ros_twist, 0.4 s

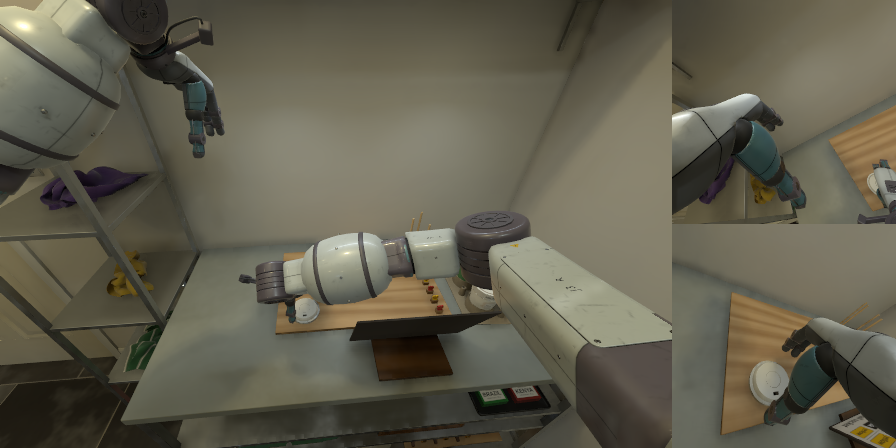R 675 27 77, 3 -3 -100, 84 -54 5, 108, tips 21 -6 153, 34 122 155, 9 122 155. L 743 196 562, 0 0 -100, -100 0 0, 119, tips 22 14 152, 30 -130 154, 6 -130 154. Base. Camera 140 -10 746, 81 -10 -58, -12 -99 0

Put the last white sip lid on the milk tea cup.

right_twist: {linear: {x: -0.001, y: 0.004, z: -0.016}, angular: {x: 0.01, y: 0.00, z: -0.18}}
right_gripper: {position: 0.108}
right_thumb: {thumb_x: 0.000, thumb_y: 0.000, thumb_z: 0.000}
right_index: {index_x: 0.000, index_y: 0.000, index_z: 0.000}
right_middle: {middle_x: 0.000, middle_y: 0.000, middle_z: 0.000}
left_twist: {linear: {x: 0.000, y: 0.000, z: 0.000}, angular: {x: 0.00, y: 0.00, z: 0.00}}
left_gripper: {position: 0.119}
left_thumb: {thumb_x: 0.000, thumb_y: 0.000, thumb_z: 0.000}
left_index: {index_x: 0.000, index_y: 0.000, index_z: 0.000}
left_middle: {middle_x: 0.000, middle_y: 0.000, middle_z: 0.000}
cmd_vel: {linear: {x: 0.000, y: 0.000}, angular: {z: 0.000}}
